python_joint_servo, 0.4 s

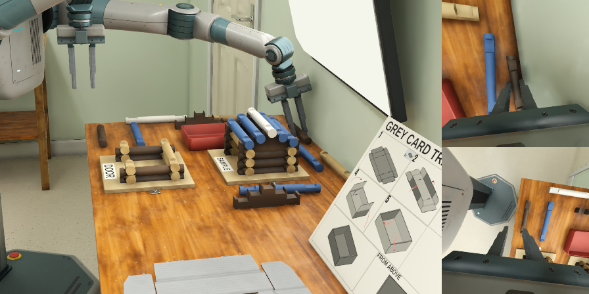R joints 118 -2 -94 135 -73 68 20, 264 59 176, 0 0 -100, 92 39 0, 40. L joints 86 19 -99 45 81 -69 142, 874 255 21, 28 10 -95, 89 35 30, 24. Torso joints 604. Base. Camera 956 -1640 620, -16 93 -33, 98 18 2
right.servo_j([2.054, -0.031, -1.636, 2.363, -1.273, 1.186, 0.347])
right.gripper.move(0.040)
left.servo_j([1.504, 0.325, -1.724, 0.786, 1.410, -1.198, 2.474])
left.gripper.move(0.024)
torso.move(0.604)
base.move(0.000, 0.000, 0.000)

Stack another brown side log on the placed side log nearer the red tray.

right.servo_j([2.054, -0.032, -1.635, 2.364, -1.273, 1.186, 0.349])
left.servo_j([1.564, 0.412, -1.712, 1.022, 1.400, -1.242, 2.457])
left.gripper.move(0.000)
